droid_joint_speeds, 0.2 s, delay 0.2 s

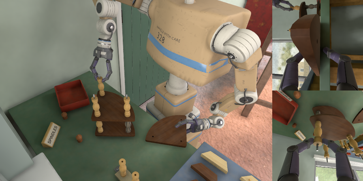R joints 119 21 -113 117 -56 -4 63, 419 -106 245, 35 23 -91, -54 84 0, 18, tips 0 -17 146, 0 18 146. L joints -30 11 -47 55 67 62 45, 171 195 6, 95 -31 10, 9 -4 -100, 31, tips 0 24 146, 0 -24 146. Torso joints 513. Base. Camera 687 590 802, -42 -62 -66, -83 56 0

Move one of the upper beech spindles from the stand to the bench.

[0.33, 0.06, 0.23, -0.08, -0.19, 0.46, 0.01, 0.97, 0.000, 0.000, 0.000, 0.000, 0.000, 0.000, 0.00, 0.00, 0.00, 0.00, 0.00, 0.00, 0.00, 0.75, 0.000, 0.000, 0.000, 0.000, 0.000, 0.000, 0.000, 0.000, 0.000, 0.00]
